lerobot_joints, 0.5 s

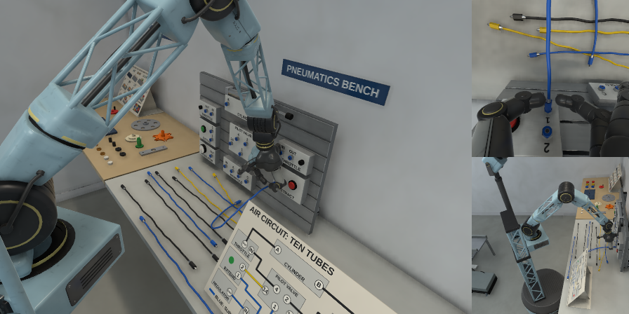R joints 40 42 16 106 -30 24 -59, 685 -336 165, 19 -12 -97, 55 84 0, 15, tips 0 -20 158, 30 123 159, 0 19 160, -30 123 159. Torso joints 602. Base. Camera -202 -471 769, 84 25 -49, 31 -95 5
{"j1.pos": 40.4, "j2.pos": 41.5, "j3.pos": 16.5, "j4.pos": 105.9, "j5.pos": -30.3, "j6.pos": 23.6, "j7.pos": -59.3, "grip.pos": 10, "thumb_x.pos": 0.0, "thumb_y.pos": -20.1, "thumb_z.pos": 158.1, "index_x.pos": 30.3, "index_y.pos": 122.9, "index_z.pos": 158.5, "middle_x.pos": 0.0, "middle_y.pos": 18.7, "middle_z.pos": 160.1, "ring_x.pos": -30.3, "ring_y.pos": 122.9, "ring_z.pos": 158.7, "t1.pos": 602.2, "forward.pos": 0.0, "left.pos": 0.0, "turn_left.pos": 0.0}

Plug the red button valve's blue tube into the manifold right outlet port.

{"j1.pos": 40.4, "j2.pos": 39.7, "j3.pos": 17.0, "j4.pos": 107.4, "j5.pos": -29.8, "j6.pos": 24.2, "j7.pos": -59.0, "grip.pos": 10, "thumb_x.pos": 0.0, "thumb_y.pos": -21.0, "thumb_z.pos": 158.3, "index_x.pos": 30.3, "index_y.pos": 123.9, "index_z.pos": 157.6, "middle_x.pos": 0.0, "middle_y.pos": 18.3, "middle_z.pos": 160.1, "ring_x.pos": -30.3, "ring_y.pos": 124.5, "ring_z.pos": 157.3, "t1.pos": 602.1, "forward.pos": 0.1, "left.pos": 0.0, "turn_left.pos": 0.0}
